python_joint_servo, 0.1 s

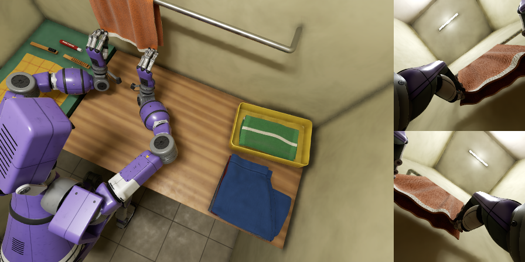R joints 122 28 -106 79 -69 -91 132, 706 -109 279, 90 -1 43, -43 0 90, 0, tips 15 39 126, 21 50 126, 4 50 127, -13 46 121. L joints 125 26 -109 79 -67 -93 131, 702 94 286, 90 0 44, 44 0 -90, 0, tips 14 -35 126, 22 -49 125, 4 -49 126, -13 -47 122. Torso joints 256. Base. Camera 227 -472 987, 32 8 -94, 39 -92 5
right.servo_j([2.135, 0.495, -1.858, 1.377, -1.208, -1.590, 2.310])
right.gripper.move(0.000)
right.move_thumb(0.015, 0.039, 0.126)
right.move_index(0.021, 0.050, 0.126)
right.move_middle(0.004, 0.050, 0.127)
right.move_ring(-0.013, 0.046, 0.121)
left.servo_j([2.178, 0.461, -1.909, 1.382, -1.168, -1.624, 2.293])
left.gripper.move(0.000)
left.move_thumb(0.014, -0.035, 0.126)
left.move_index(0.022, -0.049, 0.125)
left.move_middle(0.004, -0.049, 0.126)
left.move_ring(-0.013, -0.047, 0.122)
torso.move(0.256)
base.move(0.000, 0.000, 0.000)

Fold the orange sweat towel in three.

right.move_thumb(0.020, 0.082, 0.101)
right.move_index(0.019, 0.027, 0.114)
right.move_middle(0.005, 0.035, 0.118)
left.move_thumb(0.021, -0.079, 0.102)
left.move_index(0.018, -0.025, 0.113)
left.move_middle(0.005, -0.035, 0.119)
